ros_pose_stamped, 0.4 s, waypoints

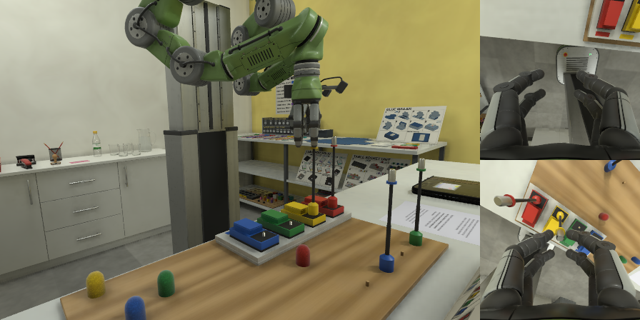R 376 -76 987, 1 0 -100, 47 -88 0, 18, tips 19 -17 147, 18 18 146, -18 17 146, -18 -17 147. L 221 180 993, 0 0 -100, -4 -100 0, 49, tips 18 33 147, 18 -32 147, -18 -32 147, -18 32 147. Base. Camera 727 -676 1057, -68 71 -17, 72 69 -3
right_pose: {position: {x: 0.3757, y: -0.0764, z: 0.9871}, orientation: {x: -0.970, y: -0.241, z: -0.003, w: 0.002}}
right_gripper: {position: 0.0183}
right_thumb: {thumb_x: 0.0187, thumb_y: -0.0168, thumb_z: 0.1467}
right_index: {index_x: 0.0184, index_y: 0.0176, index_z: 0.1465}
right_middle: {middle_x: -0.0184, middle_y: 0.0174, middle_z: 0.1463}
right_ring: {ring_x: -0.0184, ring_y: -0.0173, ring_z: 0.1465}
left_pose: {position: {x: 0.2206, y: 0.1799, z: 0.9934}, orientation: {x: -1.000, y: 0.019, z: -0.001, w: 0.002}}
left_gripper: {position: 0.0493}
left_thumb: {thumb_x: 0.0184, thumb_y: 0.0328, thumb_z: 0.1465}
left_index: {index_x: 0.0184, index_y: -0.0325, index_z: 0.1466}
left_middle: {middle_x: -0.0184, middle_y: -0.0325, middle_z: 0.1466}
left_ring: {ring_x: -0.0184, ring_y: 0.0325, ring_z: 0.1466}
base: {forward: 0.0000, left: 0.0000, turn_left: 0.000}

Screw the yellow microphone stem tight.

right_pose: {position: {x: 0.3763, y: -0.0767, z: 0.9877}, orientation: {x: -0.971, y: -0.239, z: -0.003, w: 0.002}}
right_gripper: {position: 0.0000}
right_thumb: {thumb_x: 0.0188, thumb_y: -0.0093, thumb_z: 0.1467}
right_index: {index_x: 0.0184, index_y: 0.0102, index_z: 0.1465}
right_middle: {middle_x: -0.0184, middle_y: 0.0123, middle_z: 0.1462}
right_ring: {ring_x: -0.0184, ring_y: -0.0111, ring_z: 0.1465}
left_pose: {position: {x: 0.2206, y: 0.1799, z: 0.9934}, orientation: {x: -1.000, y: 0.019, z: -0.001, w: 0.001}}
left_gripper: {position: 0.0496}
left_thumb: {thumb_x: 0.0184, thumb_y: 0.0332, thumb_z: 0.1470}
left_index: {index_x: 0.0184, index_y: -0.0324, index_z: 0.1469}
left_middle: {middle_x: -0.0184, middle_y: -0.0324, middle_z: 0.1469}
left_ring: {ring_x: -0.0184, ring_y: 0.0324, ring_z: 0.1469}
base: {forward: 0.0001, left: 0.0001, turn_left: 0.000}
